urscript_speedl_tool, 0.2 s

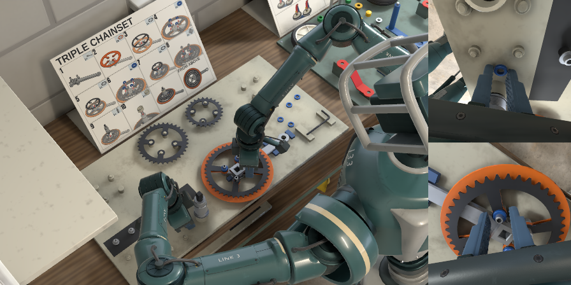R 42 1302 852, 1 100 1, -10 1 -100, 27. L -120 1320 708, 27 96 11, -42 1 91, 19. Base. Camera 1347, -3 81 58, 100 4 0

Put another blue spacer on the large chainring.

speedl(in_tool([0.000, 0.000, 0.000, 0.00, 0.00, 0.00]), a=5) # right
rq_move(184) # right
speedl(in_tool([0.000, 0.000, 0.000, 0.00, 0.00, 0.00]), a=5) # left
rq_move(255) # left
set_base([0.000, 0.000, 0.00])
